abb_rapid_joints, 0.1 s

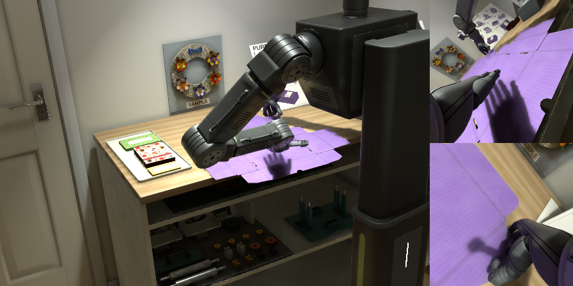R joints 59 14 -57 37 50 -68 18, 627 -181 860, -44 -1 -90, 90 2 -44, 28, tips 13 11 90, 13 67 92, 5 37 62, -8 34 56, -18 33 50. L joints 28 42 -88 124 -11 -61 67, 327 36 843, 11 -7 -99, -85 51 -13, 26, tips 47 -87 63, 23 -121 80, 4 -129 86, -15 -122 82, -34 -105 70. Torso joints 820. Base. Camera -880 991 1597, 79 -47 -40, -53 -84 -7
T_ROB_R: MoveAbsJ [58.7,13.6,-57.4,36.8,49.6,-68.5,17.6], vmax, fine, tool0;
T_ROB_R: g_MoveTo 28.0;
T_ROB_R: Set_thumb [13.1,11.4,90.4];
T_ROB_R: Set_index [13.0,67.2,91.5];
T_ROB_R: Set_middle [4.9,36.8,62.2];
T_ROB_R: Set_ring [-8.2,34.1,55.5];
T_ROB_R: Set_little [-17.5,32.6,49.7];
T_ROB_L: MoveAbsJ [28.3,41.6,-88.1,123.9,-10.7,-61.2,67.2], vmax, fine, tool0;
T_ROB_L: g_MoveTo 25.6;
T_ROB_L: Set_thumb [46.6,-86.8,62.7];
T_ROB_L: Set_index [22.6,-121.0,80.2];
T_ROB_L: Set_middle [3.7,-129.1,85.7];
T_ROB_L: Set_ring [-15.2,-121.5,81.7];
T_ROB_L: Set_little [-33.7,-104.5,70.2];
Set_torso [820.3];
Set_base [0.0,0.0,0.0];

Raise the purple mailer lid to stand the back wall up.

T_ROB_R: MoveAbsJ [58.6,13.7,-57.4,37.2,49.5,-68.5,17.8], vmax, fine, tool0;
T_ROB_R: g_MoveTo 27.4;
T_ROB_R: Set_thumb [13.1,11.3,90.2];
T_ROB_R: Set_index [12.8,66.5,90.6];
T_ROB_R: Set_middle [5.9,36.8,62.2];
T_ROB_R: Set_ring [-8.3,34.2,55.5];
T_ROB_R: Set_little [-17.3,32.7,49.6];
T_ROB_L: MoveAbsJ [32.4,38.7,-87.1,116.6,-4.1,-57.3,65.0], vmax, fine, tool0;
T_ROB_L: g_MoveTo 25.7;
T_ROB_L: Set_thumb [46.2,-87.4,62.1];
T_ROB_L: Set_index [22.7,-120.5,80.8];
T_ROB_L: Set_middle [3.7,-128.8,86.0];
T_ROB_L: Set_ring [-15.3,-121.5,81.8];
T_ROB_L: Set_little [-34.1,-104.4,70.6];
Set_base [0.2,0.0,0.0];
